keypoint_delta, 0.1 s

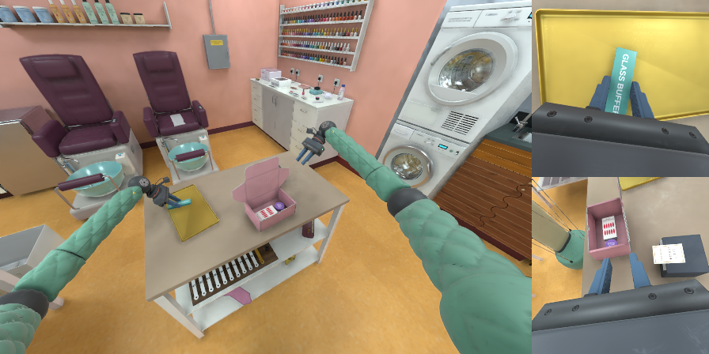R 185 521 775, -64 65 -42, -55 0 84, 30. L -479 725 663, 54 82 21, 37 0 -93, 33. Base. Head -2 39. Camera 746, 0 63 78, 100 0 0

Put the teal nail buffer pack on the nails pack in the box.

R500500500 L500494500498500504502500496 B500500500 E500500
